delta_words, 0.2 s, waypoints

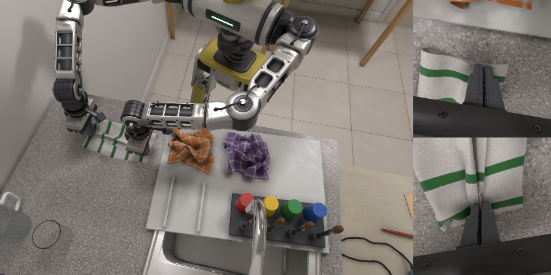R -375 824 443, -2 100 -9, -20 -9 -98, 2. L -180 826 373, -2 100 -7, -20 -7 -98, 2. Base. Camera 1011, 3 89 46, 100 -3 0

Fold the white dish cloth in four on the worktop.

R away 1 tipaway 0 close 1 L right 1 down 1 away 1 tipaway 0 close 1 B500500500
